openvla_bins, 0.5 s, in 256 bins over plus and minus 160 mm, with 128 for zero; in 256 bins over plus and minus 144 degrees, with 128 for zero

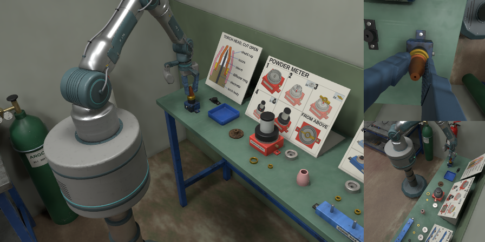R 32 -146 1726, 11 80 58, -93 30 -24, 24. Camera 1006, -11 -80 -59

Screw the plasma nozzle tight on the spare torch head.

130 123 135 134 173 162 1
